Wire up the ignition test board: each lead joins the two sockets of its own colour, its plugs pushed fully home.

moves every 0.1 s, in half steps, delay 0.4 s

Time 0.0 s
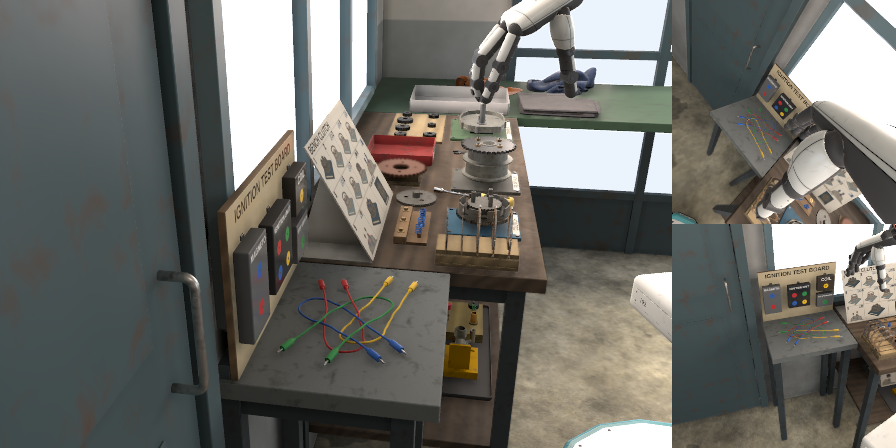C524 R587575560500600500401500483136t521485675i530648677m506649678r482650673l460647646e714548557

hold
B502503500
B508510500
R499500498 B516520500
B524530499
B530538499
B535544499
B538547499
B539549499
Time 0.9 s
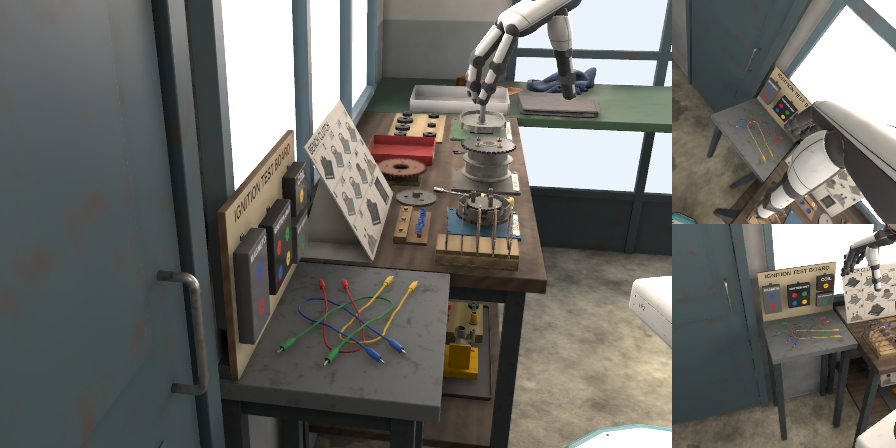C524 R584575554500600500401500483136t521484675i530648677m506649678r482650673l460647646e712548552

B537548499
B535545499
B531539500
B525531500
B519523499
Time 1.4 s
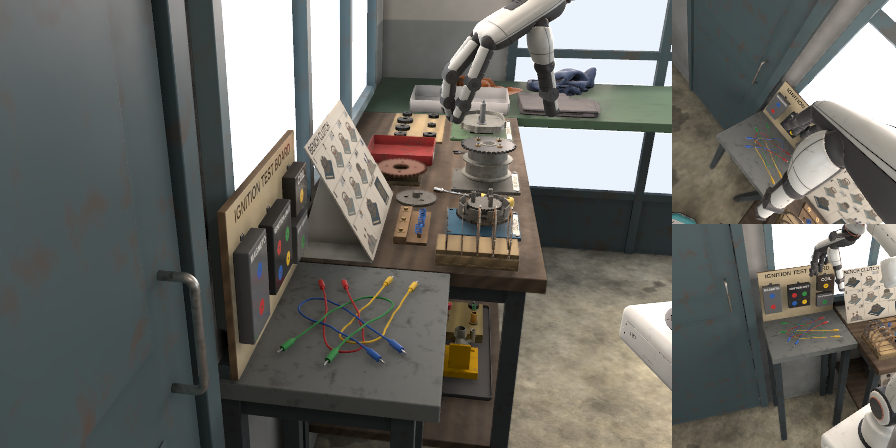C524 R567575526500600500401500483136t521484675i530648677m506649678r482650673l460647646e697548526

B510513499
hold
hold
hold
hold
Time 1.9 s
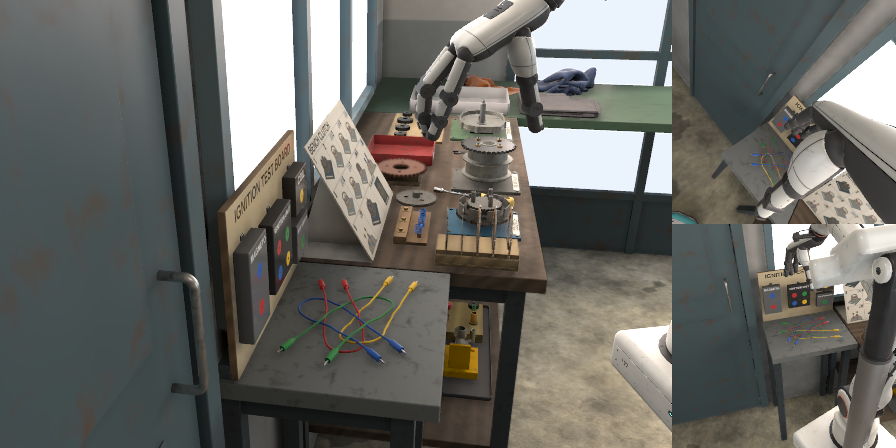C524 R556575505500600500401500484136t521484675i530648677m506649678r482650673l460647646e684548504

hold
hold
hold
hold
Ri498500500m500482499r500493501l500499500
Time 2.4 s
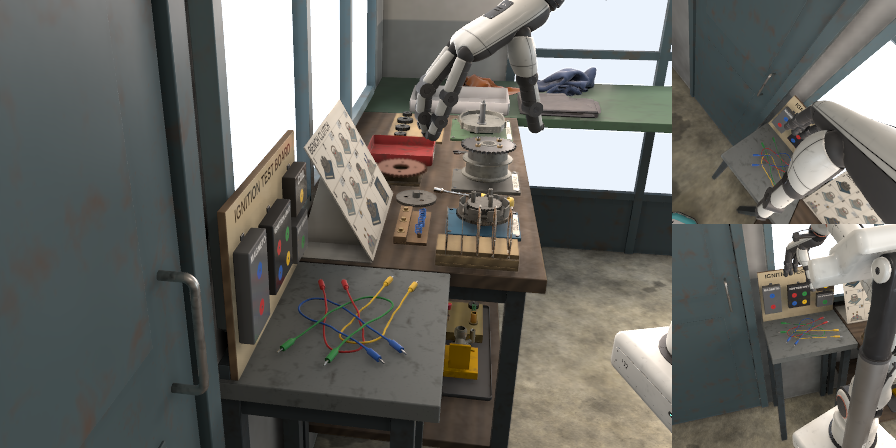C524 R556575506500600500401500484136t521484675i530648677m506649678r482650673l460647646e684548502

Ri495500500m500444486r500461498l502479508
Ri493500499m502420452r502416467l507436502
Ri494500499m503436432r503418431l510412468
Rm503470445r502454431l507433435
Rr501490455l503474440
Rm500499493r501500485l500500468
Rr501499494l501501494
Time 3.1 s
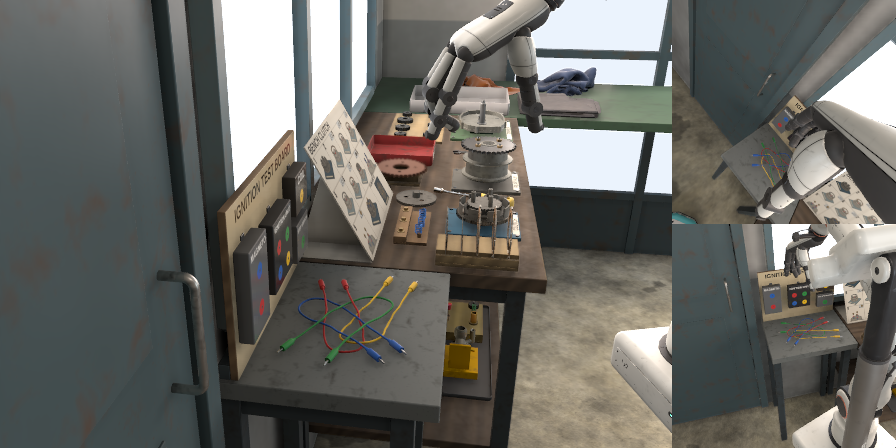C524 R556575506500600500401500484114t521485675i525648677m506592662r483604668l463621654e684548502

Rr501500497l501500497
R497502504498504501500t500505501i500487502
R493506508499508503500t500511501i500482502
R488510515497516504500t500512501i500483501
R483512520494524505500t500513500i500487500
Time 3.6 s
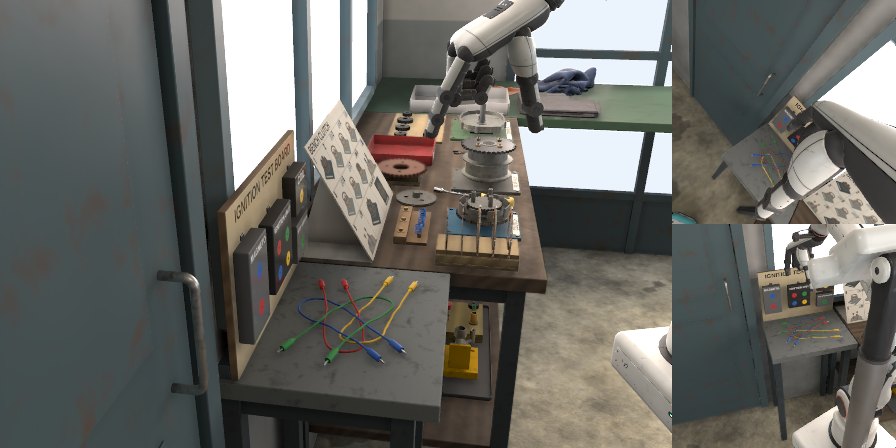C524 R556575506500600500401500484100t521484675i522648676m508562606r486557596l469555587e684548502

R481516524495528507500t500512500i500487500
R476520528494532510500t500513500i500486500
R473522530494536510500t500513500i500487496
R471524531494536510500t500512500i500488488
R469528532494536510500t500510499i501488480
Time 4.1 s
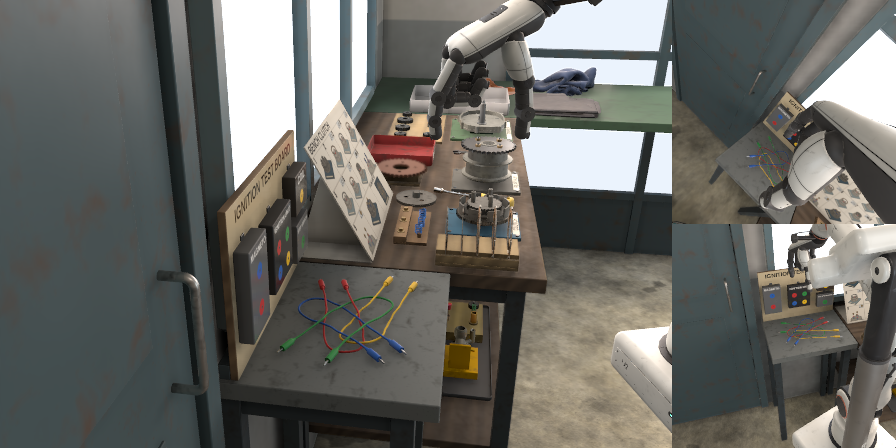C524 R554577508498600497400498496076t522498677i522628678m508562606r486557594l470555585e684548502

R468530534494536510500t500510495i502489483
R468530534494536510500t500510488i502491491
R468532534494536510500t501510483i501496498
R467536535496536509500t500506487i500497500
R467536535496536509500t501508489
